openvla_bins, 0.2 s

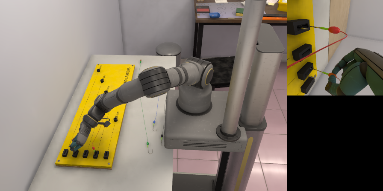R -288 204 1134, -73 55 42, -3 58 -81, 0, tips 15 30 91, 15 46 92, 6 37 53. Base. Camera 935, -4 -78 -63

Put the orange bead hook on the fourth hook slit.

128 129 128 128 128 128 1 128 123 129 127 134 129 128 128 132 128 128 128
